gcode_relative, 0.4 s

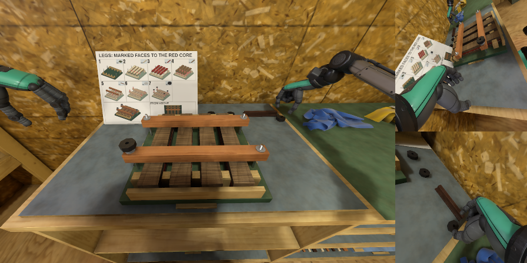R 703 -376 460, -2 2 -100, 91 40 -1, 28, tips 15 17 124, 15 76 125, 6 43 74, -10 40 66, -21 39 60. L 474 390 558, 0 0 -100, -44 90 0, 55, tips 15 -12 124, 21 -82 126, 4 -81 125, -13 -82 122, -28 -84 109. Base. Head 0 26. Camera 192 0 740, 78 0 -63, 0 -100 0

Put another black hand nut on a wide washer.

T1 G91 G1 X1.0 Y-1.4 Z-13.3 A0.2 B-0.1 C0.5 S28.2
T2 G91 G1 X0.0 Y0.0 Z0.0 A0.0 B0.0 C0.0 S54.5
